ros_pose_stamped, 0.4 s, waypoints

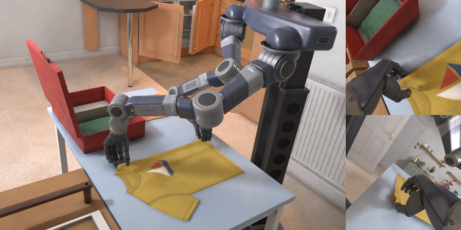R 248 47 32, -17 45 -88, -33 81 48, 42, tips 15 19 125, 21 75 125, 4 75 125, -13 75 122, -28 76 109. L 596 182 32, -17 45 -88, -32 82 48, 41, tips 15 -18 124, 21 -75 125, 4 -74 125, -12 -75 122, -27 -76 109. Base. Camera 654 1175 776, -20 -86 -48, -98 19 6
right_pose: {position: {x: 0.2480, y: 0.0474, z: 0.0315}, orientation: {x: 0.183, y: -0.952, z: -0.243, w: 0.044}}
right_gripper: {position: 0.0415}
right_thumb: {thumb_x: 0.0147, thumb_y: 0.0185, thumb_z: 0.1245}
right_index: {index_x: 0.0212, index_y: 0.0751, index_z: 0.1253}
right_middle: {middle_x: 0.0038, middle_y: 0.0749, middle_z: 0.1254}
right_ring: {ring_x: -0.0126, ring_y: 0.0748, ring_z: 0.1218}
right_little: {little_x: -0.0275, little_y: 0.0761, little_z: 0.1090}
left_pose: {position: {x: 0.5959, y: 0.1822, z: 0.0315}, orientation: {x: 0.179, y: -0.952, z: -0.244, w: 0.045}}
left_gripper: {position: 0.0413}
left_thumb: {thumb_x: 0.0153, thumb_y: -0.0184, thumb_z: 0.1242}
left_index: {index_x: 0.0210, index_y: -0.0750, index_z: 0.1252}
left_middle: {middle_x: 0.0040, middle_y: -0.0744, middle_z: 0.1251}
left_ring: {ring_x: -0.0124, ring_y: -0.0747, ring_z: 0.1218}
left_little: {little_x: -0.0274, little_y: -0.0759, little_z: 0.1092}
base: {forward: 0.0000, left: 0.0000, turn_left: 0.000}

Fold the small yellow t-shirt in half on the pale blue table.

right_pose: {position: {x: 0.2496, y: 0.0441, z: 0.0355}, orientation: {x: 0.178, y: -0.953, z: -0.239, w: 0.046}}
right_gripper: {position: 0.0410}
right_thumb: {thumb_x: 0.0146, thumb_y: 0.0192, thumb_z: 0.1248}
right_index: {index_x: 0.0211, index_y: 0.0751, index_z: 0.1253}
right_middle: {middle_x: 0.0038, middle_y: 0.0741, middle_z: 0.1256}
right_ring: {ring_x: -0.0125, ring_y: 0.0750, ring_z: 0.1217}
right_little: {little_x: -0.0271, little_y: 0.0770, little_z: 0.1089}
left_pose: {position: {x: 0.5979, y: 0.1791, z: 0.0359}, orientation: {x: 0.174, y: -0.954, z: -0.241, w: 0.046}}
left_gripper: {position: 0.0411}
left_thumb: {thumb_x: 0.0151, thumb_y: -0.0184, thumb_z: 0.1239}
left_index: {index_x: 0.0212, index_y: -0.0747, index_z: 0.1252}
left_middle: {middle_x: 0.0040, middle_y: -0.0745, middle_z: 0.1249}
left_ring: {ring_x: -0.0124, ring_y: -0.0749, ring_z: 0.1218}
left_little: {little_x: -0.0270, little_y: -0.0766, little_z: 0.1090}
base: {forward: -0.0003, left: 0.0000, turn_left: 0.000}
